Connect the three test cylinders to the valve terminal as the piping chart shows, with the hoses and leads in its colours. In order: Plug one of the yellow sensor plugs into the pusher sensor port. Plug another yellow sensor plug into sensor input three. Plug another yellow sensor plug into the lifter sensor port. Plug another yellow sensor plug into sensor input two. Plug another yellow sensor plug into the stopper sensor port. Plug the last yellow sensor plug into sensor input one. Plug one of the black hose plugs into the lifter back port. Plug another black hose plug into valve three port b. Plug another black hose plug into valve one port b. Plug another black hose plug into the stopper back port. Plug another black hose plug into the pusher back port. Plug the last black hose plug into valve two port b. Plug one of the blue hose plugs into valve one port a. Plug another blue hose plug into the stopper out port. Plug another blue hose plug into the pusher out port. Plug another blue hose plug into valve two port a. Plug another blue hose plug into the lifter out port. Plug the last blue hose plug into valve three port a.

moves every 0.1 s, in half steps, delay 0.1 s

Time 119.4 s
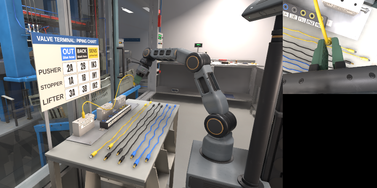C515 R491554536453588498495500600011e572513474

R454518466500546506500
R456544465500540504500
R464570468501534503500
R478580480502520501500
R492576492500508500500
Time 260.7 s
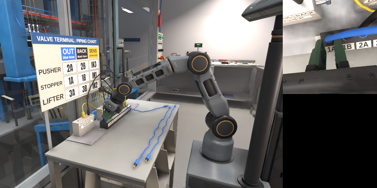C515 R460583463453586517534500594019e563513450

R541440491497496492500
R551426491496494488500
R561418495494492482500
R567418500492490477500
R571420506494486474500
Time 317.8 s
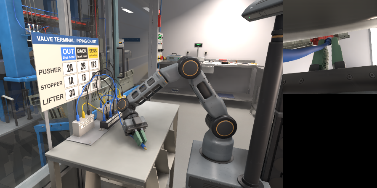C515 R504593419538558428588501547010e556516451

R501458498534498518500
R501456498540496523500
R501458498542496524500
R501458498542496524500
R501460498540496523500
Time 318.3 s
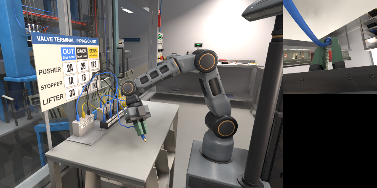C515 R504582419526585455587500550011e572509447

R503460499540496523500
R503462499542496524500
R503462499542494524500
R501464503539494525500
R500464504539494525500
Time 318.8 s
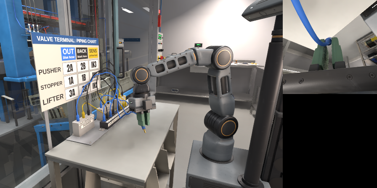C515 R505572419505600493584500554011e583506445

R501462507539492525500
R500462511539492527500
R499460517539490527500
R498456525537488526500
R492452544534484527500
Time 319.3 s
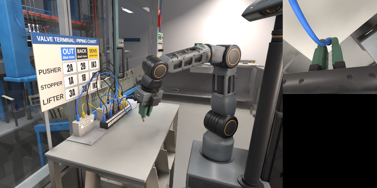C515 R504561422479594528579500561011e591506446

R488448564532480526500
R483450582522478520500
R479456593512478512500
R477466601507478505500
R477476603502478501500
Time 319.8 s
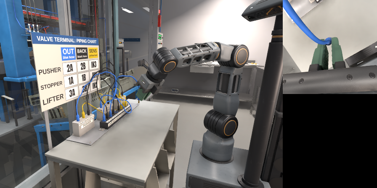C515 R500548442456581539566500575011e603506451

R477486603499480497500
R474494604495480496500
R472506603496480494500
R471518601497480492500
R472542588497480492500
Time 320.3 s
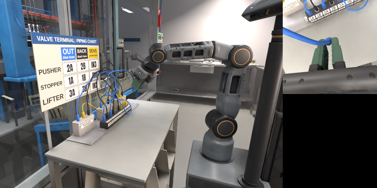C515 R493546471452583528549499587011e600505448

R472566573496480494500
R476588548497482497500
R478602528498486499500
R473602519500492500500
R461594521498496499500
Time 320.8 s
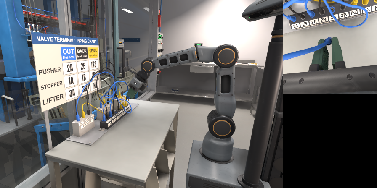C515 R486568485452586519535499594011e587506452

R450566527498498499500
R443538533
R448518531
R460506524
R471500518
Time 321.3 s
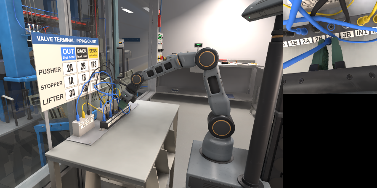C515 R473580493452586517534500594011e571510458

R478500512
R487500505
hold
R500500500
hold
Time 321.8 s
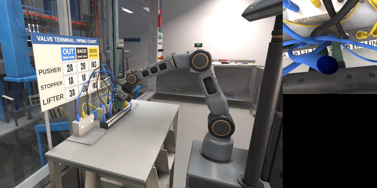C515 R469580495452586518534500594011e568511459

hold
hold
hold
hold
R500506500
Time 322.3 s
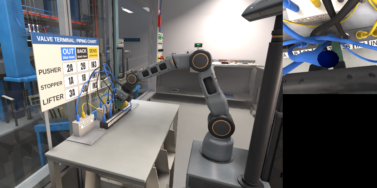C515 R469580495452586518534500594011e569511459

R500512500
R500516500
R500516500
R500510500
R500506500
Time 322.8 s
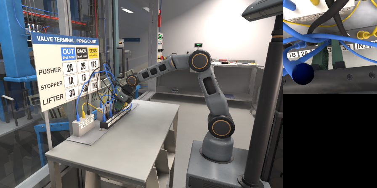C515 R469583495451586518534500594011e568511459

hold
hold
R500514500
R500524500
R500530500
R500530500
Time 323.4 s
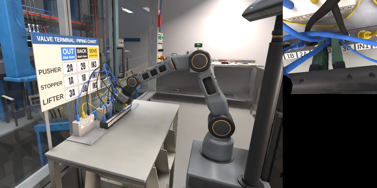C515 R469585495450585518534500594011e567511459

R500530500
R500522500
R500508500
R500500500
R500498500
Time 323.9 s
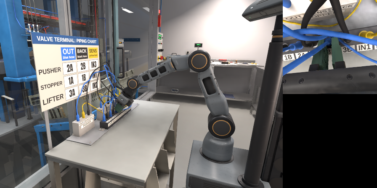C515 R469586495451585518534500594011e567512459

hold
hold
R500498500500500500510
R500498500500500500508
hold
hold
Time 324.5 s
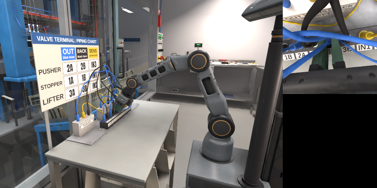C515 R469586495452586518534500594019e567512459

hold
hold
R505492498
R512478496
R523458492
R531440487
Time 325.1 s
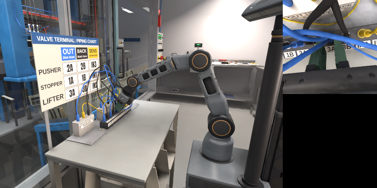C515 R471582494452586518534500594019e571510458

R540424482
R547414481
R552410478500500500503
R553410477
R557414472499500497505
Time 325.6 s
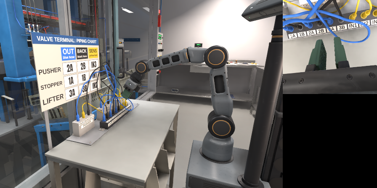C515 R483560489451585518534500594020e588506452

R561418467
R567428459499500497507
R573444450
R572466446499500497506
R565488447
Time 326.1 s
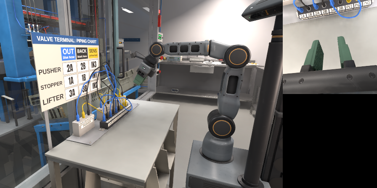C515 R501541478452586517534500594035e608506446

R551502454500500496503
R536508465
R522506479499500497500
R510504491
hold
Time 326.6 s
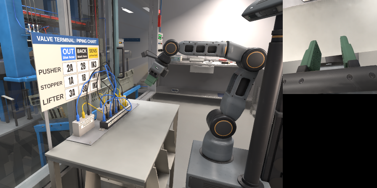C515 R512541469454587517534499594040e618508445

hold
hold
hold
hold
hold
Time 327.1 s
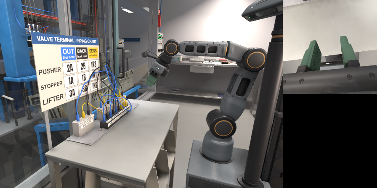C515 R512542469454587517534499594040e618508445

hold
hold
hold
hold
hold
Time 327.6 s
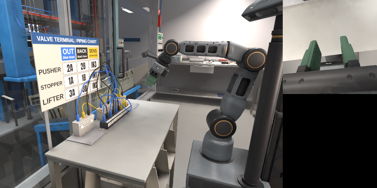C515 R512542469454587517533499594040e618508445

done
